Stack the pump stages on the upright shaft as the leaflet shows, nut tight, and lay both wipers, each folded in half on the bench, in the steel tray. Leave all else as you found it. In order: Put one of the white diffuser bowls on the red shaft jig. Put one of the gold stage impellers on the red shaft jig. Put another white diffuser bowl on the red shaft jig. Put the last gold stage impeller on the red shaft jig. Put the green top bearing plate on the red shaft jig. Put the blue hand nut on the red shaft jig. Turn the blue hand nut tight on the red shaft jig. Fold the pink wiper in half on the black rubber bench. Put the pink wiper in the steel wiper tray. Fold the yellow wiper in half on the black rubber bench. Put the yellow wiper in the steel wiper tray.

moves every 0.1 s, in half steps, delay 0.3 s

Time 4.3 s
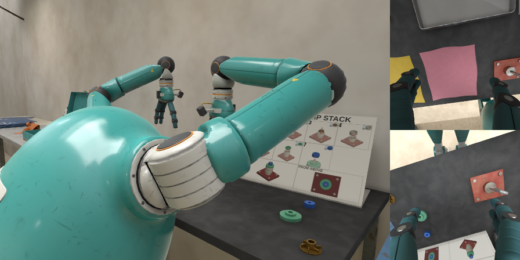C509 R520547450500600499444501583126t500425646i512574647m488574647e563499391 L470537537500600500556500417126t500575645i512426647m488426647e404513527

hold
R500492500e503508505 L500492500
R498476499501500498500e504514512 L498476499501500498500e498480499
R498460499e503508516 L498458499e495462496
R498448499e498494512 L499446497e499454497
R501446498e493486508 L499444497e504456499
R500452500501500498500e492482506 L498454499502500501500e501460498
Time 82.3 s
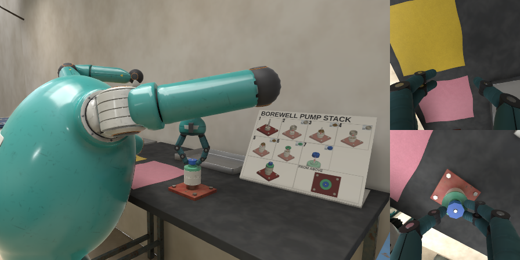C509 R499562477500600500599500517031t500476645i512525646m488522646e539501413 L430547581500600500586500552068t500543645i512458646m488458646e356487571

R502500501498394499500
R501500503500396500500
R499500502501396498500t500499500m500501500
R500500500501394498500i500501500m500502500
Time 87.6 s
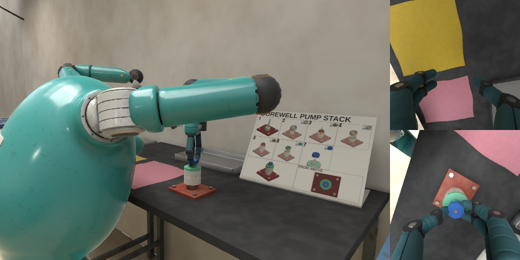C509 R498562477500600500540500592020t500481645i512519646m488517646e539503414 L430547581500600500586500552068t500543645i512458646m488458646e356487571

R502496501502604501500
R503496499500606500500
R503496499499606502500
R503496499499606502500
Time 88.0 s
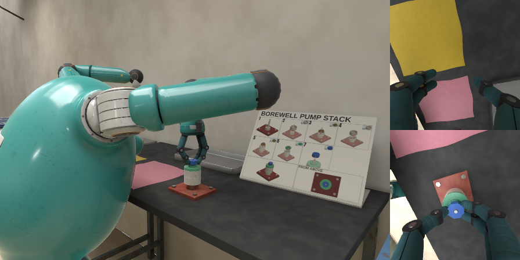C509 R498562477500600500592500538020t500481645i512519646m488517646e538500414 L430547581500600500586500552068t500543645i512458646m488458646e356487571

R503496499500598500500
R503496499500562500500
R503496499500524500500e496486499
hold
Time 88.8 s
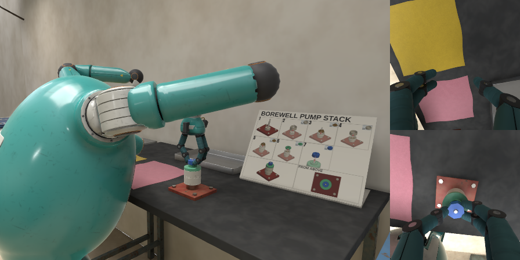C509 R498562477500600500584500446020t500481645i512519646m488517646e538497414 L430547581500600500586500552068t500543645i512458646m488458646e356487571

R501496498500486500500t500498500i500502500m500502500
R501498498500452500500t500498500i500503500m500503500
R503498499501416498500t500497500i500504500m500504500
R503500499501398498500m500504500
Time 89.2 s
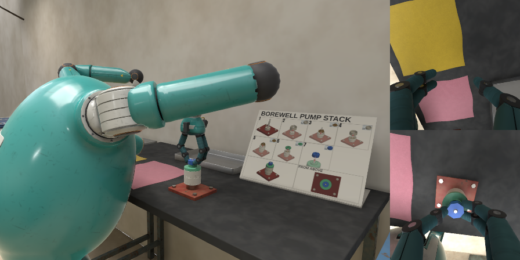C509 R498562477500600500586500448024t500479645i512521646m488518646e538497414 L430547581500600500586500552068t500543645i512458646m488458646e356487571

R501502498498394499500t500498499i500501500
R500500500498394499500m500501500
R502500501501396498500t500499500i500501500m500502500
R502500501501396498500e500504500
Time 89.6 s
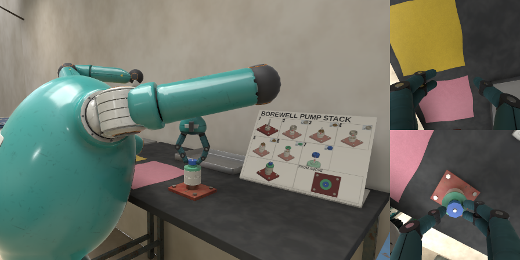C509 R498562477500600500599500517031t500475645i512524646m488523646e538500413 L430547581500600500586500552068t500543645i512458646m488458646e356487571

R500500500500394500500t500499501
R499500502500396500500m500501500
R502502501499396497500t500499500
R502500501499396497500
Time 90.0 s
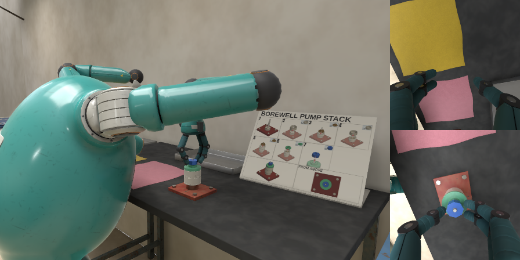C509 R499561477500600500558500581034t500474645i512525646m488525646e539502414 L430547581500600500586500552068t500543645i512458646m488458646e356487571

R499500502500394500500
R499500502500394500500
R500498500501394498500
R500500500501396498500e499502502
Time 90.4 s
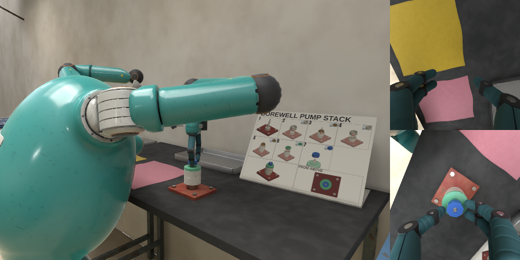C509 R499562477500600500494500600035t500473645i512525646m488525646e539505414 L430547581500600500586500552068t500543645i512458646m488458646e356487571

R499500502500396500500
R499500502498396499500
R498500499499396497500
R498500499501394498500
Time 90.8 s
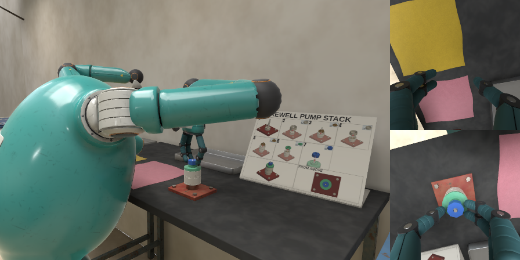C509 R499562477500600500426500567035t500473645i512525646m488525646e539507414 L430547581500600500586500552068t500543645i512458646m488458646e356487571

R498500499500394500500
R499500502500394500500
R500500500501394498500e499504504
R500500500501396498500
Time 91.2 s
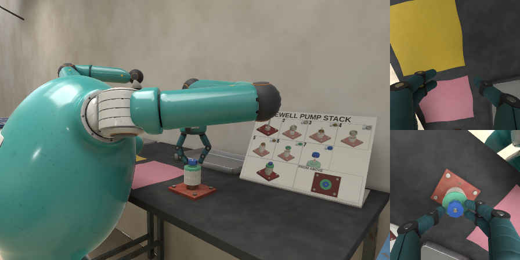C509 R498562477500600500400500495035t500473645i512525646m488525646e539510415 L430547581500600500586500552068t500543645i512458646m488458646e356487571

R498500499501396498500
R498500499500396500500
R499500497498394499500
R501500498499394497500
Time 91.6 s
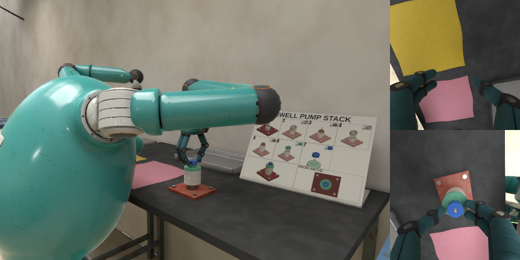C509 R498562477500600500440500420035t500473645i512525646m488525646e540512416 L430547581500600500586500552068t500543645i512458646m488458646e356487571

R500500500501404498500
R500500500500440500500
R500500500500478500500
hold
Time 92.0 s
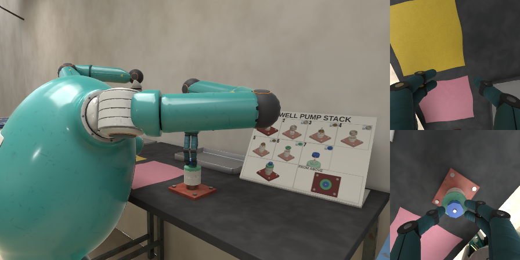C509 R498562477500600500504500400035t500473645i512525646m488525646e540514416 L430547581500600500586500552068t500543645i512458646m488458646e356487571

hold
Rt500504500i500496500m500497500
R500500500500504500500t500512500i500488500m500489500
R500500500500508500500e501492498
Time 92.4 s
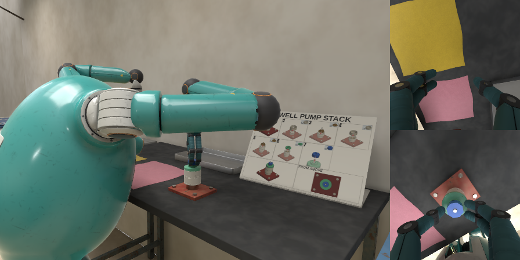C509 R498562477500600500521500402035t500473645i512525646m488525646e540515416 L430547581500600500586500552068t500543645i512458646m488458646e356487571

R500500500500518500500t500502500i500499500m500499500
R500500500500552500500t500511495i500491496m500495498
R500502500499586502500t500524487i500482491m500485493
R502500501499600502500t500532482i500475488m500478490
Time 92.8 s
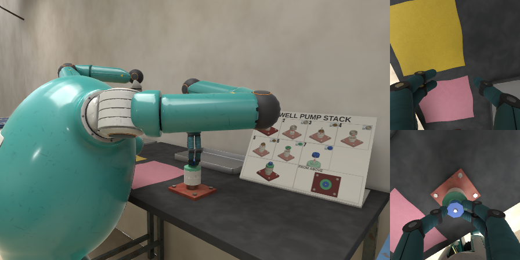C509 R498561477500600500510500400024t500478646i512520647m488519647e540513416 L430547581500600500586500552068t500543645i512458646m488458646e356487571

R503500499500604500500
R501498498500606500500t500532483i500473488m500478490e499484496
R501498498500604500500t500531483
R501498498500604500500m500478491
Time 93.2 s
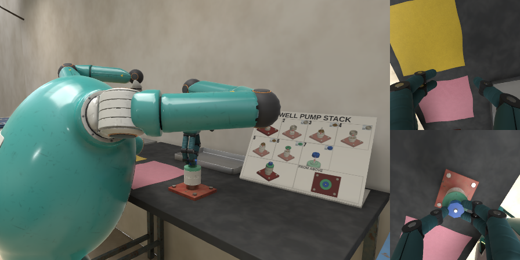C509 R498562478500600500448500414020t500481644i512520646m488517645e540513416 L430547581500600500586500552068t500543645i512458646m488458646e356487571

R501498498502604501500
R501498498502606501500
R501498498499606502500
R501498498499604502500e499484497
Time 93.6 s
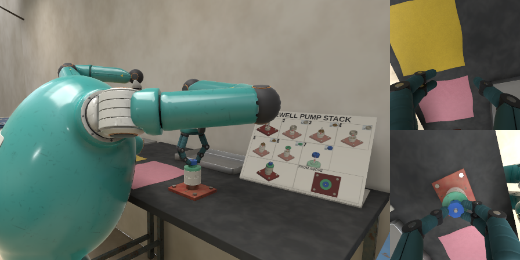C509 R499562477500600500401500484020t500481644i512520646m488517645e539510415 L430547581500600500586500552068t500543645i512458646m488458646e356487571

R501498498500604500500
R498498499500606500500t500529485i500474489m500480491
R498498499502604501500t500524489i500479492m500484494
R500498500502604501500t500525488i500477491m500483493
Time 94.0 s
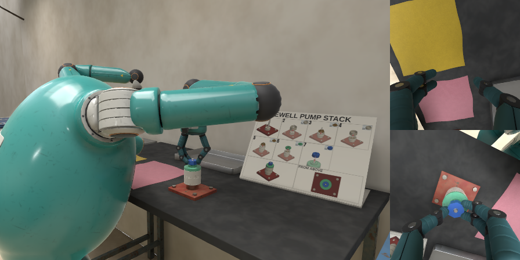C509 R499562477500600500419500558020t500481644i512520646m488517645e539508415 L430547581500600500586500552068t500543645i512458646m488458646e356487571

R500498500500604500500t500528486i500475490m500480492e499484497
R500498500499604502500t500524489i500479492m500484494
R500498500501606503500t500522490m500486494
R500498500502606501500
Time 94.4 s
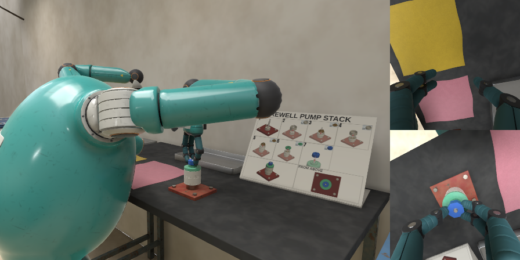C509 R499562477500600500473500596020t500481644i512520646m488517645e539506414 L430547581500600500586500552068t500543645i512458646m488458646e356487571

R499498502500604500500t500526488i500477491m500483493
R499500502500604500500t500529485i500475489m500480492e497482501
R499500502499604502500t500532483i500472488m500478491
R499498502499606502500
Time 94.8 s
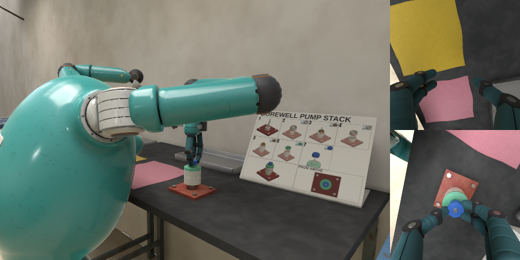C509 R499562477500600500557500582020t500481645i512520646m488517645e539504414 L430547581500600500586500552068t500543645i512458646m488458646e356487571

R501498503500604500500
R502500501502604501500
R502498501502606501500e497484497
R501498503500606500500
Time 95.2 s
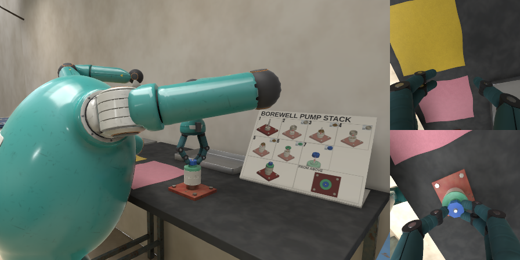C509 R498562477500600499596500529020t500481645i512519646m488516645e538501414 L430547581500600500586500552068t500543645i512458646m488458646e356487571

R502500501500598500500
R502498501500562500500
hold
hold
